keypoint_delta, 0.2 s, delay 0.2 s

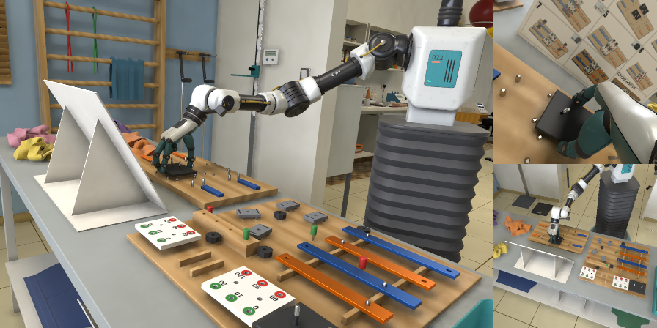R -183 269 1008, 0 100 -1, -77 -1 -64, 75, tips 15 5 124, 23 96 127, 7 94 125, -10 43 56, -22 42 51. Base. Camera 315, 2 24 97, 100 -7 0

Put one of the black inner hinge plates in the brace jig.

R500509501488500489511500507t500517499i500498501m500488500r500500500l500500500 B500500500
